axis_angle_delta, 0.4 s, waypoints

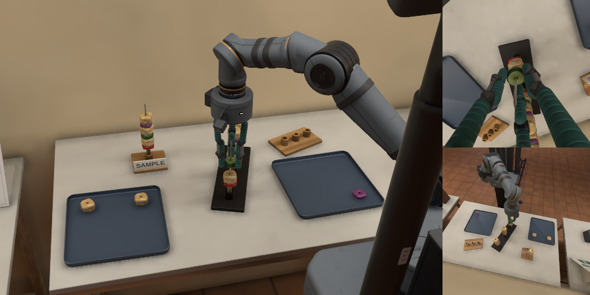R 537 236 140, -1 -1 -100, -18 98 -1, 33. Base. Camera -481 524 939, 79 -20 -58, -23 -97 2

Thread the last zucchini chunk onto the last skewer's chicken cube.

position: 0.0 0.1 -2.9; rotation: 0.83 -0.56 -0.03 0.4; gripper: 2.8
base: 0.0 0.0 0.0
